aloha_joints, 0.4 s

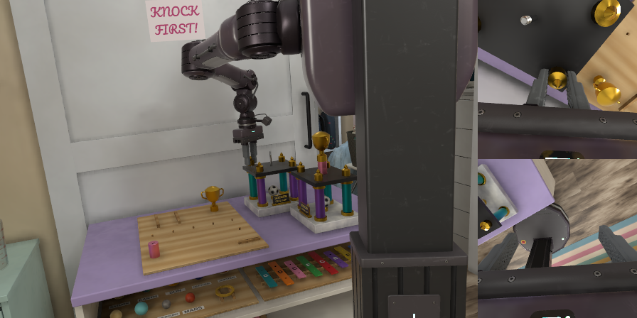R joints 120 46 -113 122 -79 17 163, 407 -177 335, 0 0 -100, 0 -100 0, 110. L joints 82 43 -96 65 -77 -1 165, 570 326 173, 0 0 -100, -79 61 0, 24. Torso joints 817. Base. Camera -740 181 459, 97 14 -21, 12 -99 -9
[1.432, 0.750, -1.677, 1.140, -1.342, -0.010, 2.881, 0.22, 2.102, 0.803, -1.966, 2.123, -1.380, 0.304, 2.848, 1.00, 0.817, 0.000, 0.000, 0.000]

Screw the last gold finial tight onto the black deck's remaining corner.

[1.483, 0.741, -1.778, 1.147, -1.299, 0.049, 2.332, 0.12, 2.099, 0.802, -1.967, 2.123, -1.378, 0.302, 2.848, 1.00, 0.818, 0.000, 0.000, 0.001]
